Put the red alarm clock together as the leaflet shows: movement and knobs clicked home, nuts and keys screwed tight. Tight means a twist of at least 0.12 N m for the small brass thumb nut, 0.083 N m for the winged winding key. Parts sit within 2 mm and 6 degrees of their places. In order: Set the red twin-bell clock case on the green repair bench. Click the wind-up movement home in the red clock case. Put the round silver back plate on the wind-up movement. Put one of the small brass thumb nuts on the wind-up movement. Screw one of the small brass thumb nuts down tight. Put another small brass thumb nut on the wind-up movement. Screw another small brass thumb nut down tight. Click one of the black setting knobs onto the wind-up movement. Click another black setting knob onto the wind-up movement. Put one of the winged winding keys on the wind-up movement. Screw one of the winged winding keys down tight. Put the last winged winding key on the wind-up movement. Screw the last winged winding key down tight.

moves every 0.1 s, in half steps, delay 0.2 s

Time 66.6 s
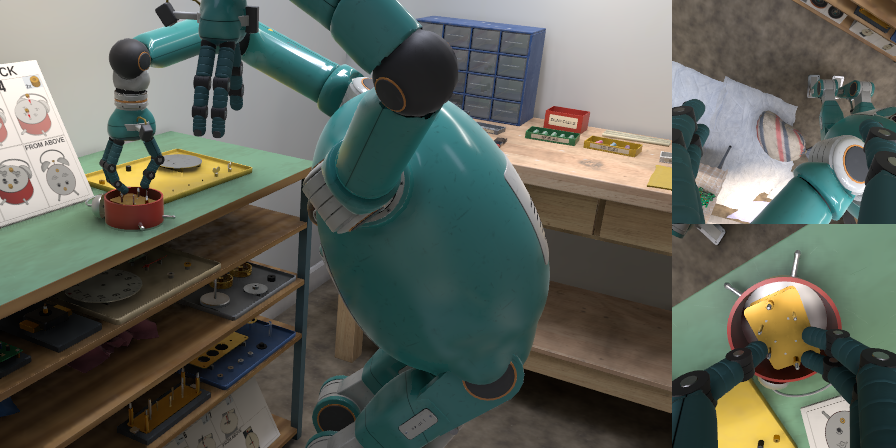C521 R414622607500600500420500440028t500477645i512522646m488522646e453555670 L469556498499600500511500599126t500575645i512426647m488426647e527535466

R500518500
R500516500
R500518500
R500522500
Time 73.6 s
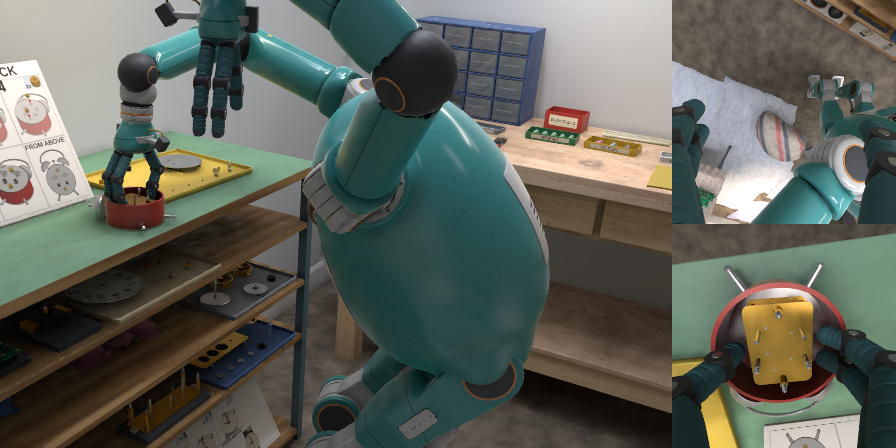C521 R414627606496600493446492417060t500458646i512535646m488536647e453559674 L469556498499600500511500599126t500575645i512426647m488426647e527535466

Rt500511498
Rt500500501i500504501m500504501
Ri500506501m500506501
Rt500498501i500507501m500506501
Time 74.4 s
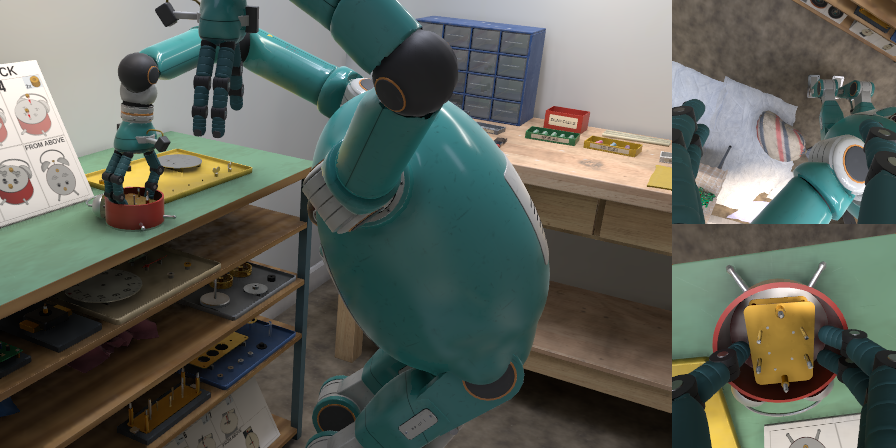C521 R414626606496600493446492416058t500462646i512537647m488537647e453559674 L469556498499600500511500599126t500575645i512426647m488426647e527535466

R500478500
R500478500
R500486500
hold
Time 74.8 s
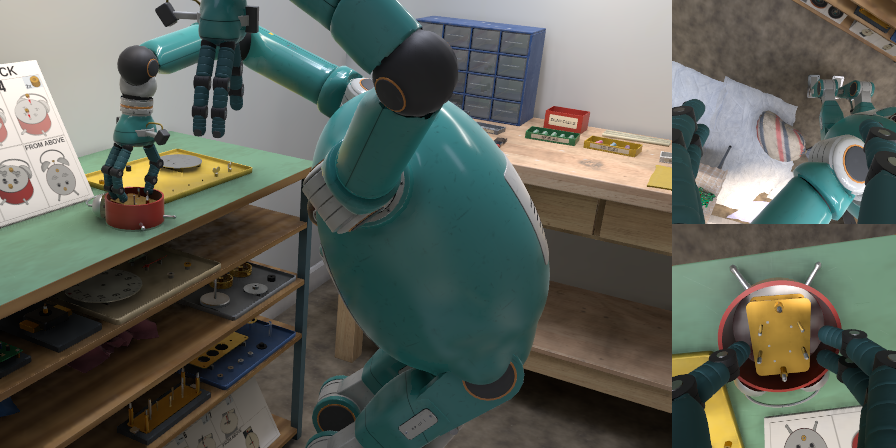C521 R414622606496600493445492417057t500462646i512537647m488536647e454557674 L469556498499600500511500599126t500575645i512426647m488426647e527535466

R500500500
hold
R500500500500504500500t500505500i500496500m500495500
R500496500504520497500t500512500i500488500m500488500
R500494502507536495500t500513500i500488500m500488500
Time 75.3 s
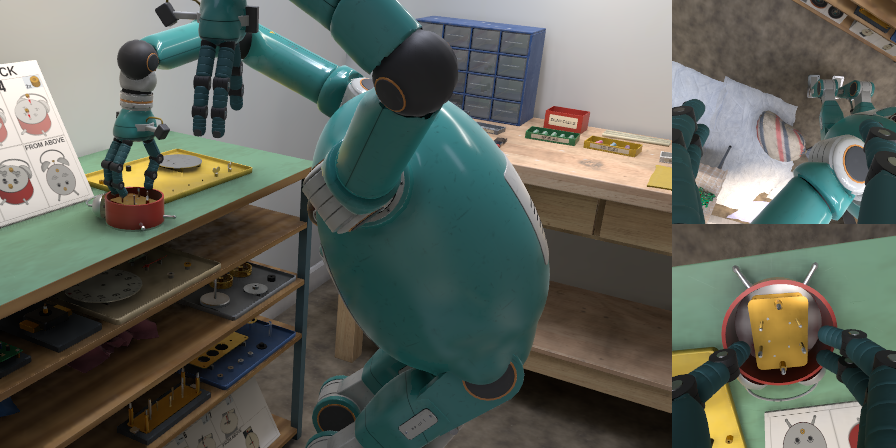C521 R414621606496600494443493418054t500464646i512535647m488534647e454557674 L469556498499600500511500599126t500575645i512426647m488426647e527535466

R500492502507544493500t500508500i500492500m500493500e499482480
R500494502507544493500t500505498i500496499m500496499
R500496500504528497500t500503500i500497500m500497500
Rt500504499i500498499m500497499
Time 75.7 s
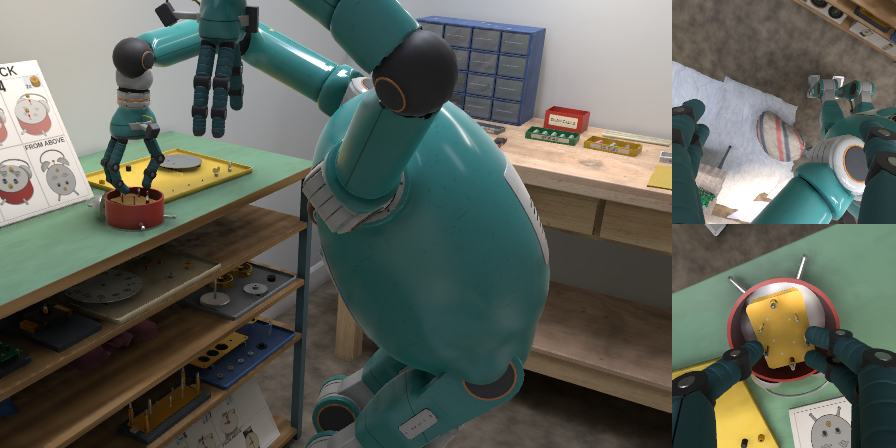C521 R414619607500600500421500439033t500475645i512525646m488525647e454554670 L470556498499600500511500599126t500575645i512426647m488426647e527535466

Rt500507499i500495499m500495499
Rt500501500i500499500m500499500
Ri500499501
R500510500t500497501
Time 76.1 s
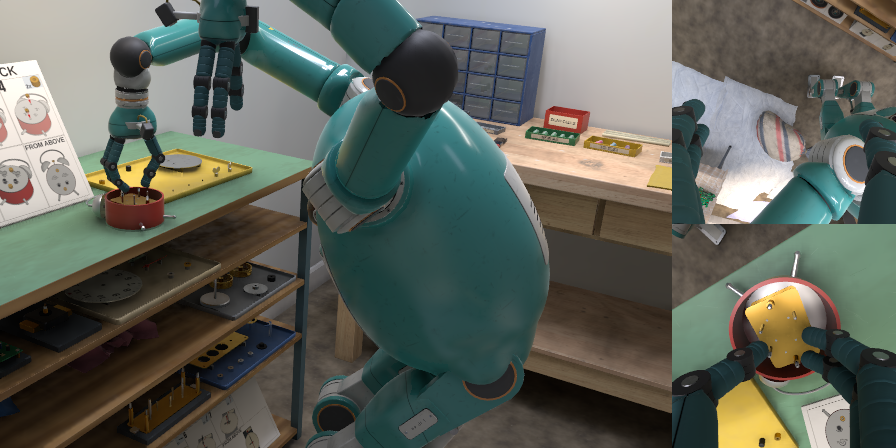C521 R414619607500600500420500440024t500480645i512522646m488521646e453554670 L469556498499600500511500599126t500575645i512426647m488426647e527535466

R500518500
R500522500
R500520500
R500518500
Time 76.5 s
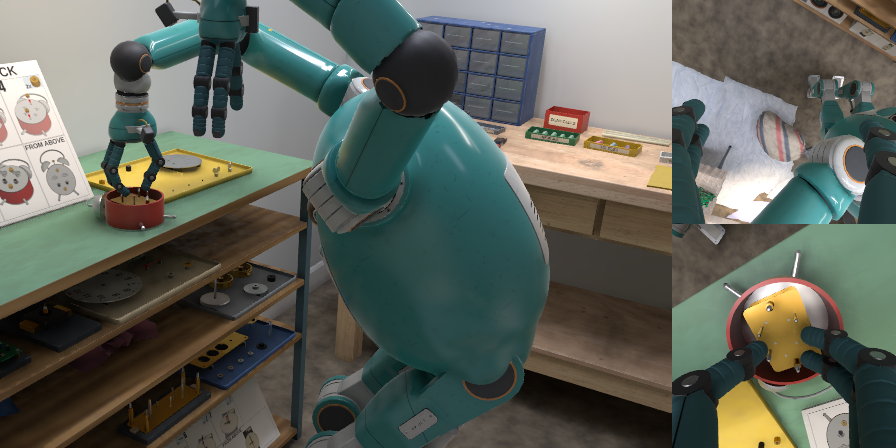C521 R414622607500600500420500440028t500477646i512522647m488522646e453555670 L469556498499600500511500599126t500575645i512426647m488426647e527535466

R500518500
R500520500
R500524500
R500526500
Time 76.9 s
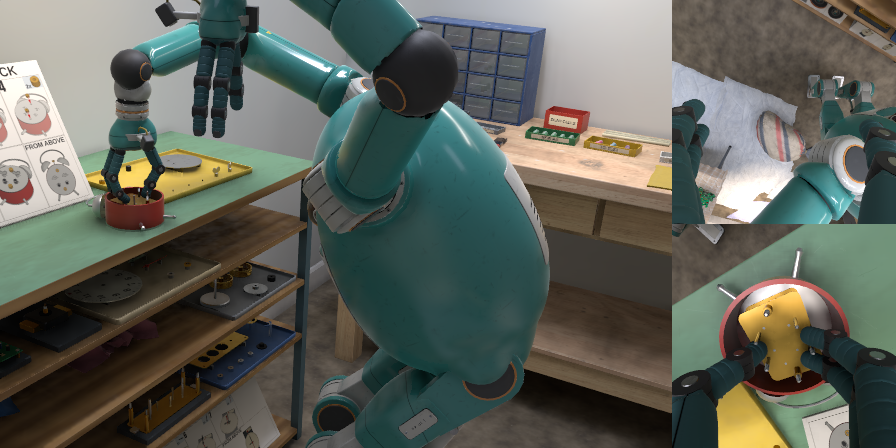C521 R414625607499600500420500440028t500477645i512522647m488522646e452557670 L470556498499600500511500599126t500575645i512426647m488426647e527535466

hold
hold
R500510500t500490500i500511500m500511500
R500496500t500482500i500519500m500519500
R500484500t500479500i500522500m500521500
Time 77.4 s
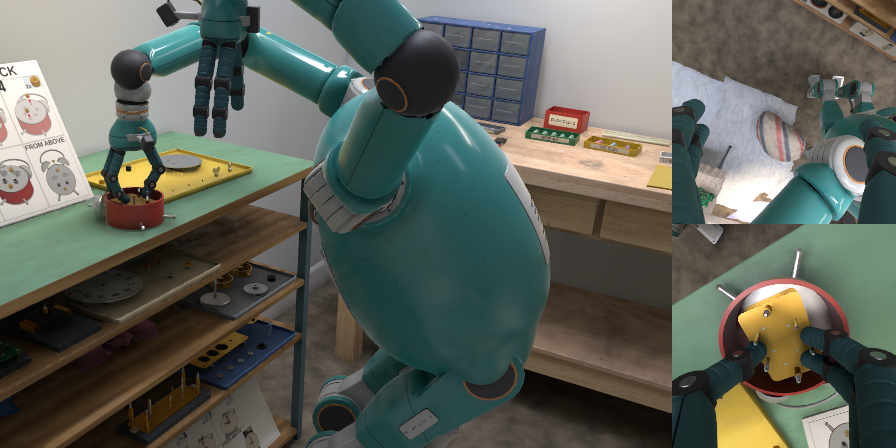C521 R414625607500600500420500440034t500474645i512524646m488525646e452557670 L470556498499600500511500599126t500575645i512426647m488426647e527535466

R502474500t500488500i500515500m500513500e506482499
R502472500t500498500i500503500m500502500
R500478500500496500500t500503500i500497500m500497500
R500496498498480502500i500495500
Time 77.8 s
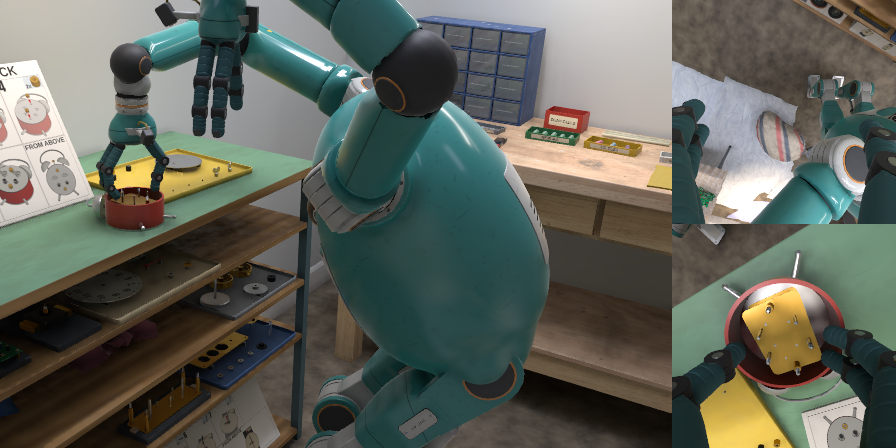C521 R414621607500600500420500440066t500458645i512542646m488541646e453554670 L470556498499600500511500599126t500575645i512426647m488426647e527535466

R500510498493462507500
R502518500493454507500
R502518502493458505500
R500512500496476503500
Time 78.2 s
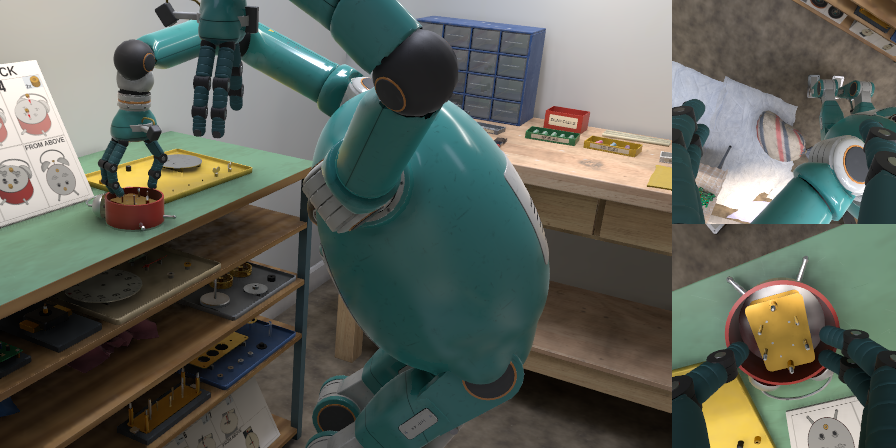C521 R414622606497600496437495423059t500461645i512537646m488538646e454557673 L469556498499600500511500599126t500575645i512426647m488426647e527535466

R500504500498492502500
hold
R500500500500500500500
hold
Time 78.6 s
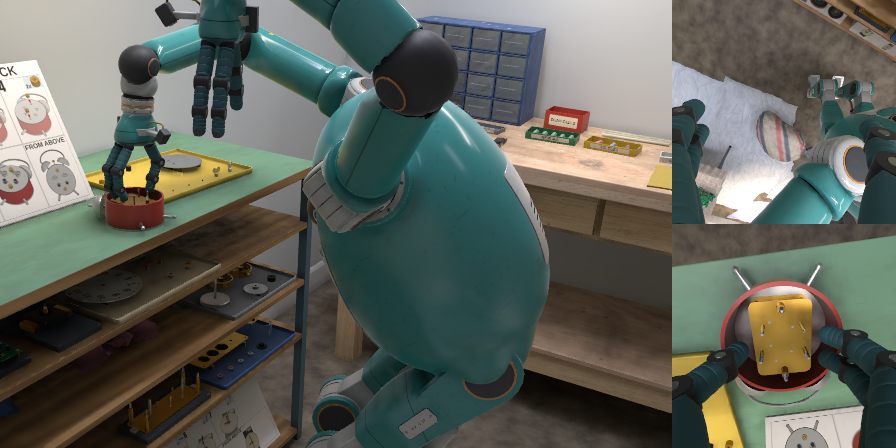C521 R414623606496600494446492416059t500461645i512537646m488538646e454558675 L469556498499600500511500599126t500575645i512426647m488426647e527535466

R498508500
R498516498e499500496
R500518500
R500512500
R500508500
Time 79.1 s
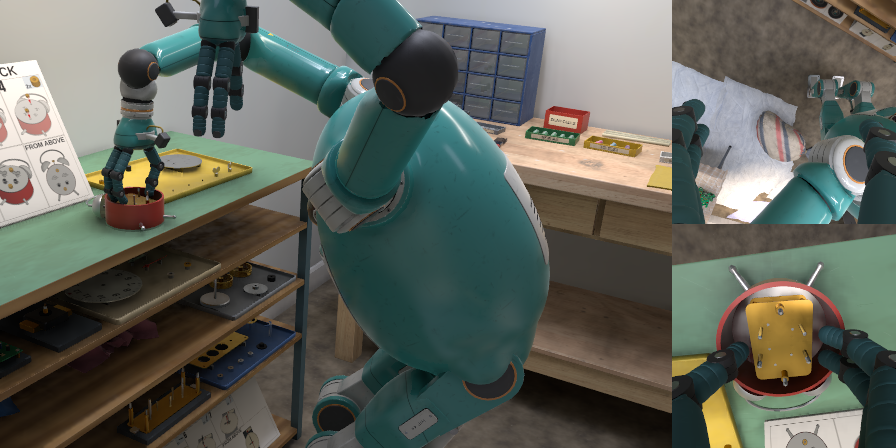C521 R414626606496600494446492416059t500461645i512537646m488538646e454559674 L469556498499600500511500599126t500575645i512426647m488426647e527535466

R500506500
R500504500
hold
hold
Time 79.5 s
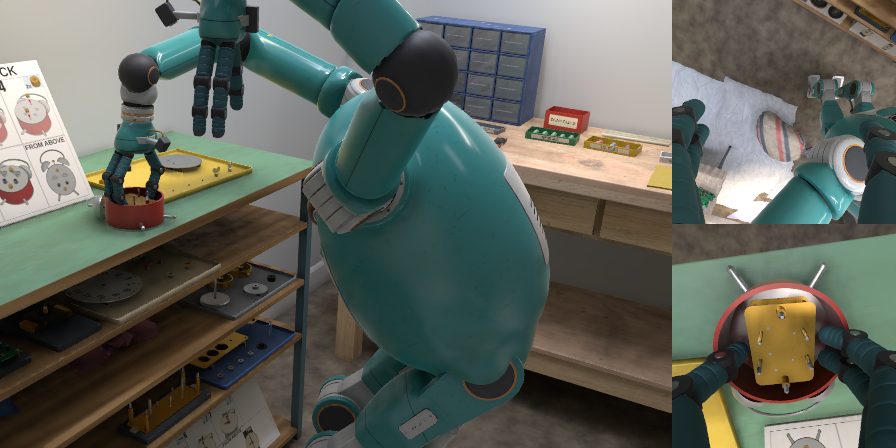C521 R414627606496600494445492417059t500461645i512537646m488537646e453559674 L470556498499600500511500599126t500575645i512426647m488426647e527535466

Rt500504500i500496500m500496500
Rt500505500i500495500m500495500
hold
Rt500501500i500499500m500499500
Rt500505500i500497500m500498500
Rt500509499i500495499m500495499
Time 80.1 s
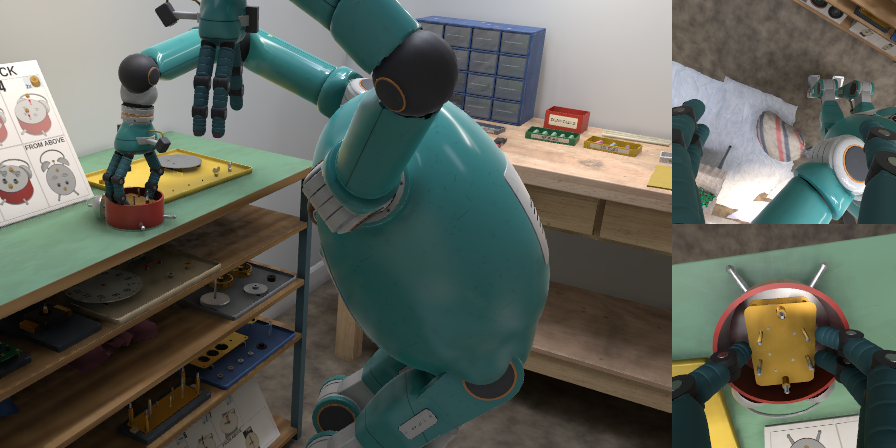C521 R414627606496600494445492417050t500465645i512533646m488533646e453559674 L470556498499600500511500599126t500575645i512426647m488426647e527535466

Rt500510498i500493499m500494499
Rt500511498i500492499m500492499
Ri500492499
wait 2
R498506500
hold
R500504500
R500500500
R500498500
R500496500
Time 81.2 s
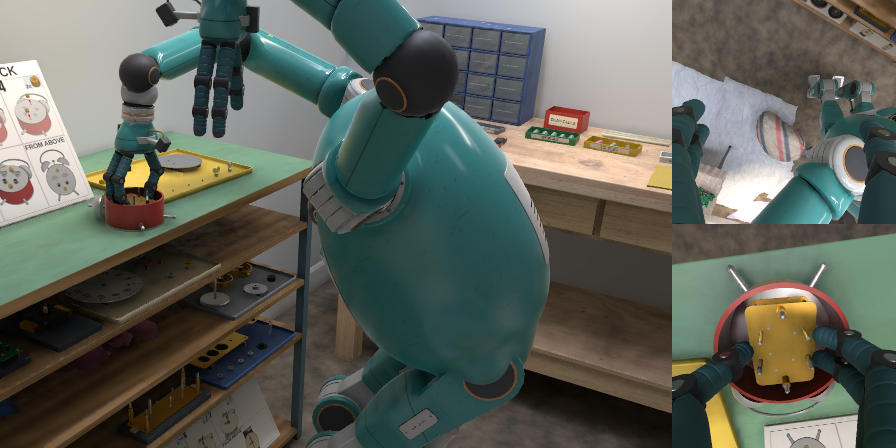C521 R414627606495600493445492417049t500465645i512532646m488532646e454559675 L469556498499600500511500599126t500575645i512426647m488426647e527535466

R498496500
Rt500508499i500496500m500496500
Rt500508499i500495500m500493499
hold
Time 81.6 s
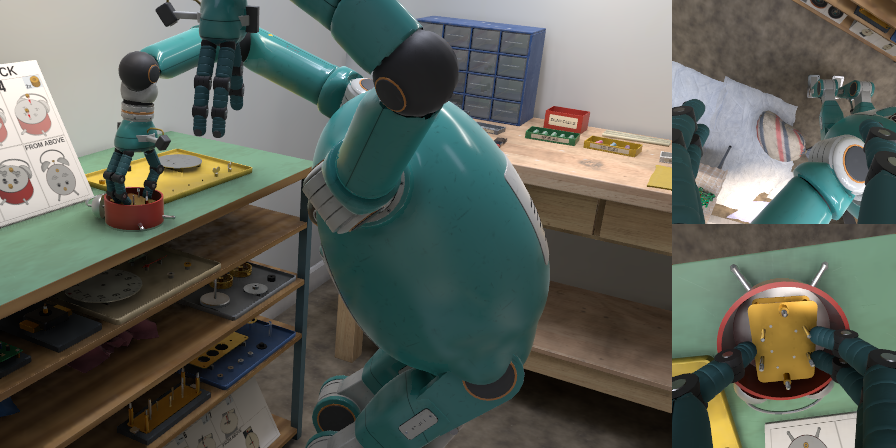C521 R414626606496600494446492416045t500468645i512529646m488530647e454559674 L470556498499600500511500599126t500575645i512426647m488426647e527535466

R500500500t500505499i500497499m500496499
R500492500t500503500i500498500m500497500
R500484498t500502500i500499500m500498500
R500496500t500502500
R500516500t500498500i500503500m500501500
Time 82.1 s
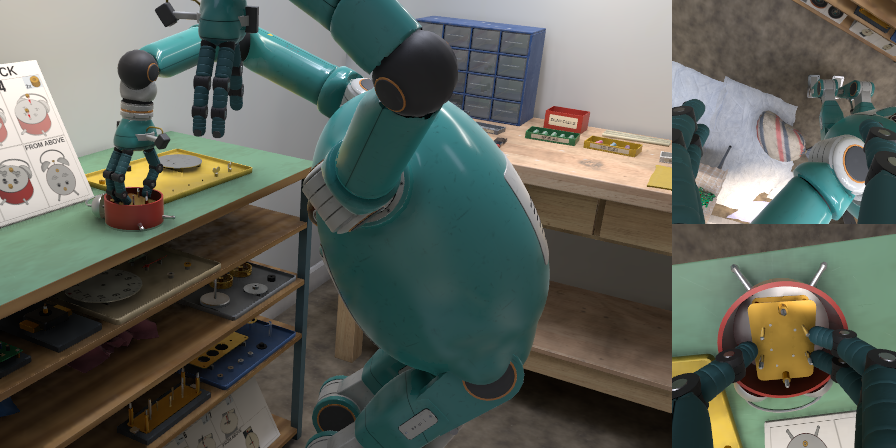C521 R414624606496600494446492416041t500470645i512528646m488530647e454558674 L469556498499600500511500599126t500575645i512426647m488426647e527535466

R500518502m500502500
Rt500497501
hold
Rt500496502
Rt500492502i500504500m500504500
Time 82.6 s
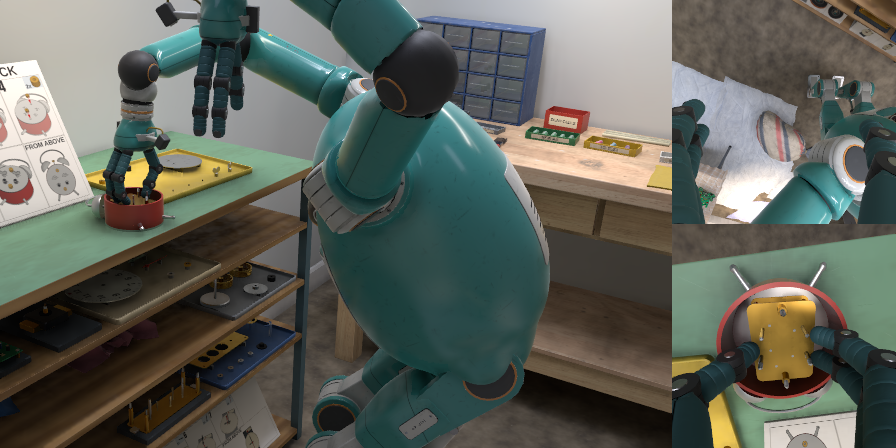C521 R414625606496600494445492417043t500470645i512531646m488531647e453559674 L470556498499600500511500599126t500575645i512426647m488426647e527535466

Rt500488501i500506500m500505500
Rt500487501
R500508500t500490500
Rt500499500
hold
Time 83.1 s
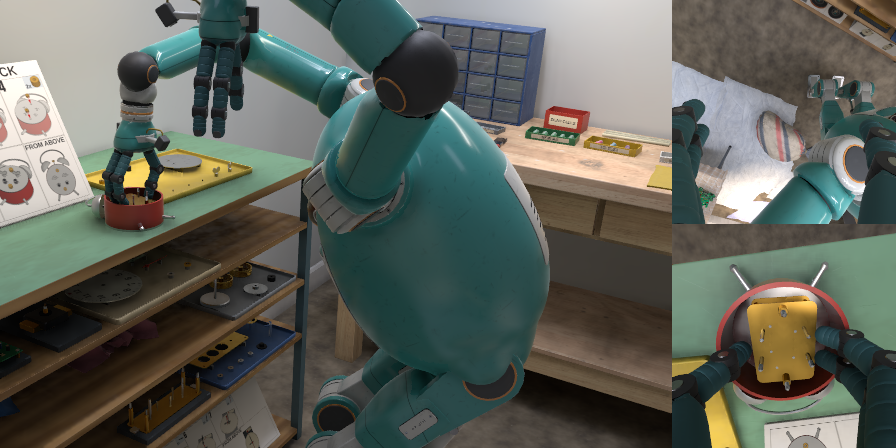C521 R414626606496600494445493416058t500460646i512535646m488535647e453559674 L469556498499600500511500599126t500575645i512426647m488426647e527535466

Rt500502500
R500496502t500502500
R500492500t500502500
R500486500t500502500
